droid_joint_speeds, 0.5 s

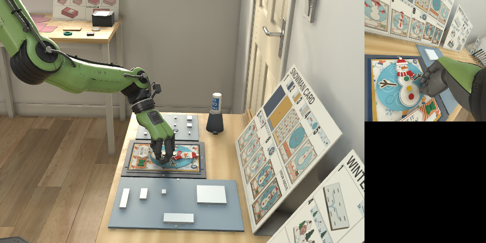R joints -3 36 70 -77 103, 318 -548 26, -2 0 -100, -25 -97 1, 9, tips 15 33 125, 23 57 126, 7 59 125, -10 43 58. Torso joints 854. Base. Camera -504 -1136 645, 75 48 -45, 55 -84 2

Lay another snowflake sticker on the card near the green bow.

[0.00, 0.00, 0.00, 0.00, 0.00, 0.85, -0.002, -0.027, 0.007, 0.000, 0.014, 0.003, 0.001, 0.014, 0.005, 0.000, 0.000, 0.000, 0.000, 0.000, 0.000, 0.000]
